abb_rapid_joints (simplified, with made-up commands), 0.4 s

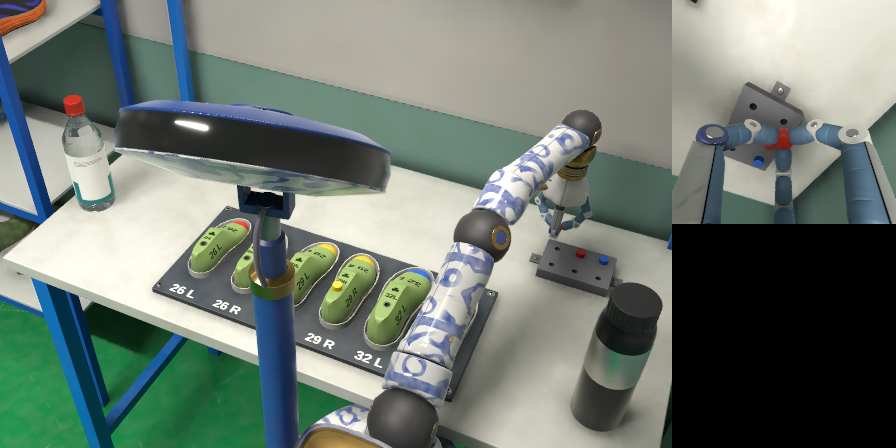R joints -1 57 -42 33 34 95 -20, 667 -111 80, 1 -1 -100, 100 0 1, 14, tips 0 -16 132, 13 7 132, -13 7 132. Torso joints 506. Base. Camera -655 -212 1156, 69 32 -65, 42 -91 1
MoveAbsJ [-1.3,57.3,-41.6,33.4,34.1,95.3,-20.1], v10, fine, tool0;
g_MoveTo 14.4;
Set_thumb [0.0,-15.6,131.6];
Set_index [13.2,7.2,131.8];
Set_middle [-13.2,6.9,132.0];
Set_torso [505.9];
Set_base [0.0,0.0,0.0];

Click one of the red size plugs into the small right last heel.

MoveAbsJ [-20.8,43.0,-48.4,58.5,30.2,89.8,-18.6], v300, fine, tool0;
g_MoveTo 0.0;
Set_thumb [0.0,-11.6,129.7];
Set_index [6.7,3.7,127.3];
Set_middle [-5.7,3.4,127.5];
